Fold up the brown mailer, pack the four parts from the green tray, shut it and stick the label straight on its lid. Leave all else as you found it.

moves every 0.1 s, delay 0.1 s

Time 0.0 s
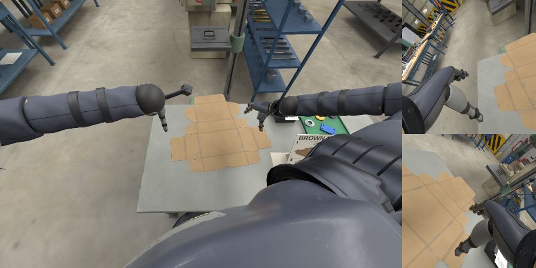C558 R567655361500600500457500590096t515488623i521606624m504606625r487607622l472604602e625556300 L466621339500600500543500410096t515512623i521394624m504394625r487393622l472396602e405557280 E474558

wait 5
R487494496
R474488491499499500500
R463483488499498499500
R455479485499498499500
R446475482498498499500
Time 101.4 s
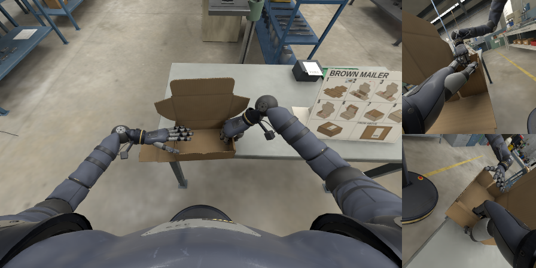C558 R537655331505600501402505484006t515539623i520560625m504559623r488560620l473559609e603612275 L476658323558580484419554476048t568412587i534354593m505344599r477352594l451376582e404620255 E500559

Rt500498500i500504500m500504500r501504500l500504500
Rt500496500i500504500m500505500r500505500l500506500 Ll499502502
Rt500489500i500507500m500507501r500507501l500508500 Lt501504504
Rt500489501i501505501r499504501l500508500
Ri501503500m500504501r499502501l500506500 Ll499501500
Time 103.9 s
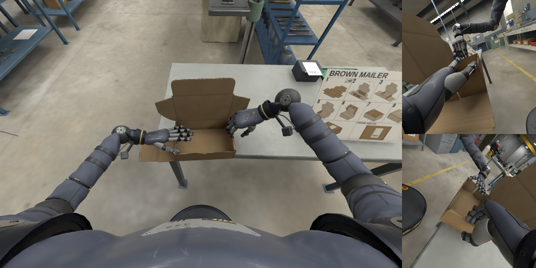C558 R541641332489599501401489496028t514524624i521568624m504567623r488570622l473572609e610610271 L476658323558580484419554476047t568411586i534354593m505344599r477352594l450374578e404621256 E500559

Lt503506504l499500498
Rm500506504 Ll499500498
Ri500504501 Lt503506505l499500498
R501513501m500507504 Lt502505505l499500498
R501512501 Lt502506505l499500498
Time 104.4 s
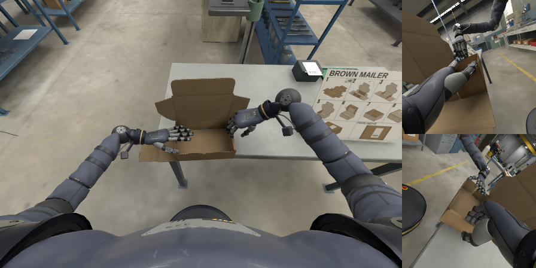C558 R541641332489599501401489496029t514524624i521568626m504567624r488570622l473572609e610610271 L476658323558580484419553476048t569412586i534354593m505344599r477352594l450373578e404621256 E500559

R501503501 Ll499500497
R500492501m499507504 Ll499500497
R492486500499504497500i500501500m499506503 Ll500500498
R483484500499510497500i500498499m500499499 Ll499500498
R474490499499515496500m500496498 Ll499500498
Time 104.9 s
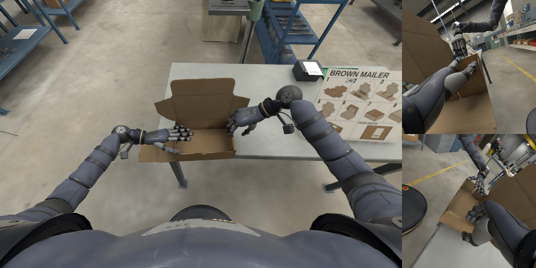C558 R539637331492600500400492500034t514524624i521571626m503574628r488570622l473572609e610609271 L476658322558580483419553476048t569413586i534354593m505344599r477352594l451373577e404620255 E500559

R468498499499519496500m500496497 Ll499500498
R468507500499521496500m500497499 Ll499500498
R471515500499522497500 Ll499500498
R474524500499522498500 Ll498500498
R477532499500523498500 Ll498500498
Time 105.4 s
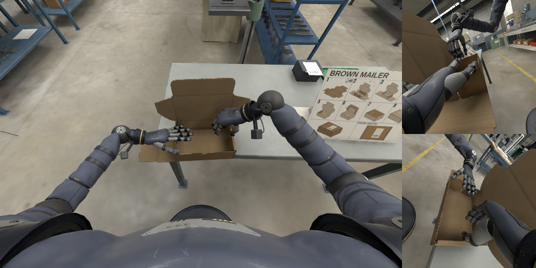C558 R524639330499600499407499537030t514524624i521569625m504569626r488570622l473572609e601616271 L476658322558580483419553476048t569412586i534354593m505344599r477352594l451373577e404620255 E500559

R483532499500519498500 Ll498500498
R488528500500513499500 Lt501505505l498500498
R494525501500507499500 Ll499500498
R498523500500503499500 Ll499500498
R499521500 L503508499t500505505l499500498
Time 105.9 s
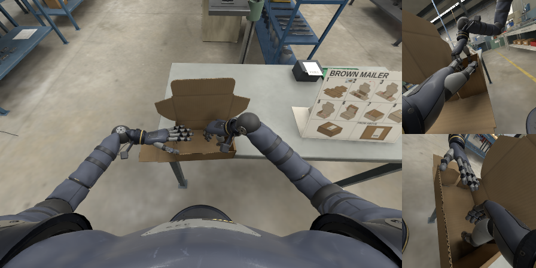C558 R517655330501600499420502560030t514524624i521569625m504569626r488570622l473572609e594623265 L476658322558580483419553476048t569412587i534354593m505344599r477352594l450373577e404620255 E500559

R500518501 L506507499l499500498
R500511501 L508505499l499500498
R501506500m500501500 L509503500l499500498
Rt501500500 L508499500l499500497
Ri500502501m500502500 L507495500t501503503l500499497
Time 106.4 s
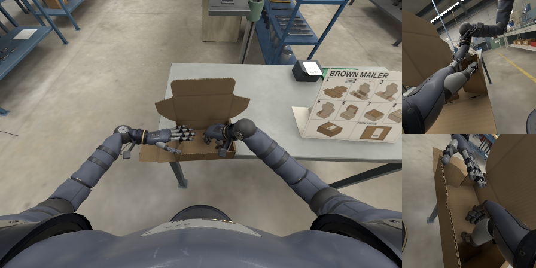C558 R517659330501600500420501560029t514524624i521568625m504568625r488570622l473572609e594623264 L479658322558580483419553475050t569414589i534354593m505344599r477352594l449374579e405621256 E500559

Rt501501500m500502500 L504490500t501502501l500499498
Ri500503501m500502501 L499486500t501501500l501501501
L489486497t500497497l501501502
Ri500504501m500500501 L481488492t500496496
L477490489
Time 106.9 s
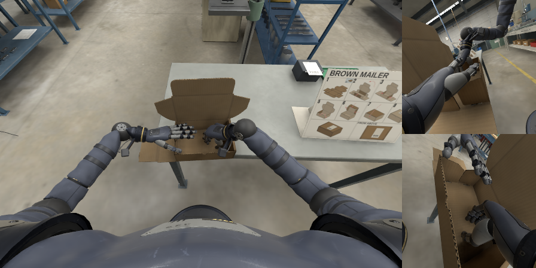C558 R517659330501600500420501560030t515524624i521568625m504570625r488570622l473572609e594623264 L477651321557580483419553475051t569415589i534354593m505344599r477352594l450377582e400619253 E500559

L477490488
Ri500505501 L481491490
L485493493
L491496497
Rt501501500i500506501
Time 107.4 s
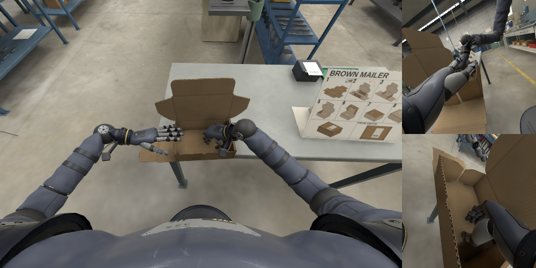C558 R517659330501600500420501560029t515524624i521567625m504569625r488570622l473572609e594623264 L467647315557580483419553475048t569413587i534354593m505344599r477352594l450376582e394614247 E500559

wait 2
Ri500506501
Ri500507501
L500500500
Rt501500501
L500500500
Rm501500500
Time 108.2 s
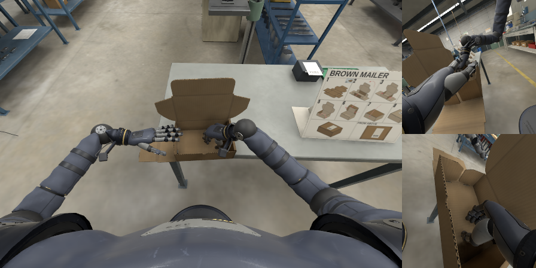C558 R517659330501600500420501560030t515525625i521570625m504570626r488570622l473572609e594623264 L466646315557580483419553475048t569413587i534354593m505344599r477352594l450376582e394614247 E500559

hold
Rt500499500i500504501
Lt504507504i499501502
Ri500503501m499500500 Lt510538519i495505506m500504503r501501502l501500500
Lt494575531i490509510m499513508r505505505l505500501
Lt459599522i489511510m499524510r508512509l510499501
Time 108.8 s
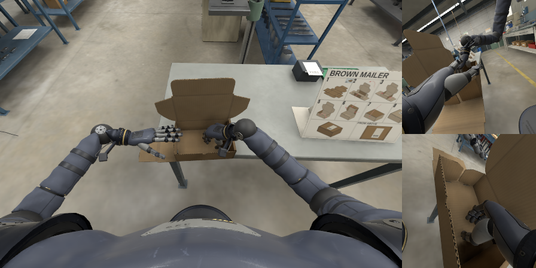C558 R517659330501600500420501560030t515525625i521570626m504569625r488570622l473572609e594623264 L466646315557580483419553475079t577448606i529359599m505349605r479354596l452377584e394614247 E500559

Rt500499499i500503501 Lt441582505i492509507m499521505r509513508l513498500
Lt453550491i496507504m499507498r506508503l510498499
Lt476524487i499504502m500502497l508498498
Lr501503500l505499499
L499501500t499502497i500504503m500506504r500506504l504502502
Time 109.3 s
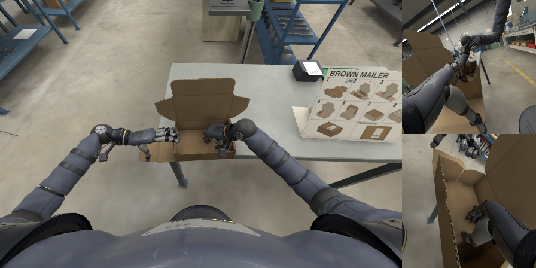C558 R517659330500600500420500560031t515524624i521570626m504569625r488570622l473572609e594623264 L466646315557580483419553475096t517535608i521370607m504369608r488368604l468375584e394614247 E500559

Ri500503501 L491503496503497499500t499491507i500512509m500513510r500513511l504509510
L481506489506493498500t499488509i500512510m500512510l503509510
L477513480508492498500t498490508i500511509m500513509r500512509l502509509
L478522473509493498500t499493504i500512508m500513508r500514508l500511509e494494457
Ri500503500 L479532467509493499500t500496502i500514507m500513506r500514507l500511508
